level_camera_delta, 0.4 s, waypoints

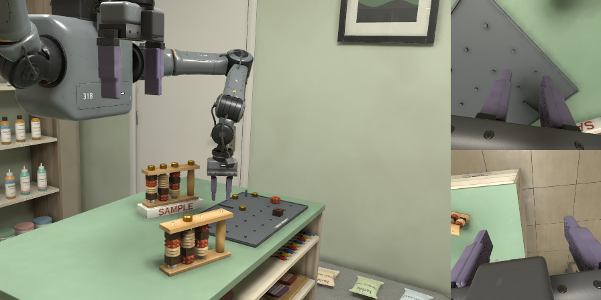R -140 48 674, 0 100 0, -43 0 -90, 94. L 2 431 1348, 0 100 0, -100 0 -7, 36. Base. Camera 563, 1 20 98, 100 -4 0

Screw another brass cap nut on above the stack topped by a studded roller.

R500500500 L518511548500450499500 B500500500
